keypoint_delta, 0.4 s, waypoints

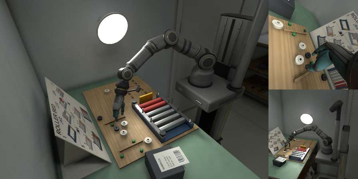R -94 580 624, 1 100 0, -45 1 -90, 24, tips 12 14 104, 12 65 105, 5 36 62. Base. Camera 647, -2 55 83, 100 4 0

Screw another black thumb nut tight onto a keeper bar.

R481521466496500500502500497t500500500i500500500m500500500 B500500500
